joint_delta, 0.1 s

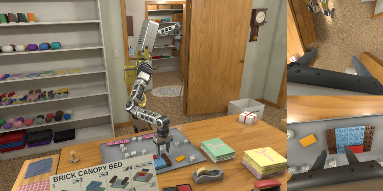R joints -30 42 55 78 -132 93 18, 140 -655 70, 0 0 -100, -90 -43 0, 56. L joints -14 138 35 80 136 -106 19, 385 337 568, 0 0 -100, 0 100 0, 110. Torso joints 469. Base. Camera 48 -1600 795, -1 94 -35, 100 -1 -4

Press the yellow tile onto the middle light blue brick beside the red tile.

R575540417465494496501506 B500500500
